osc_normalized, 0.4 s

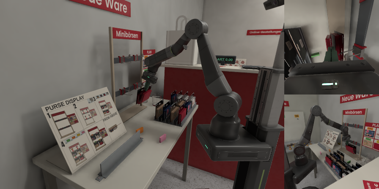R 483 -414 202, 28 -16 -95, 82 -47 33, 1. Base. Camera 534 813 524, -2 -96 -29, -100 2 1

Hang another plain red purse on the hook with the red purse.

[0.050, -0.032, -0.010, 0.000, 0.000, 0.000, 1.00, 0.000, 0.000, 0.000]
